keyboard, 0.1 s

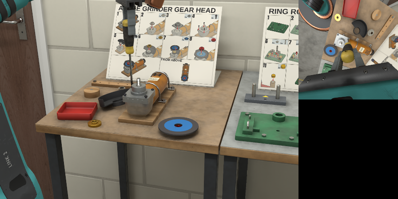R -65 265 1194, -1 100 0, -33 0 94, 31. Camera 532, -1 38 93, 100 3 0

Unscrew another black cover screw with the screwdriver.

> q10 x9
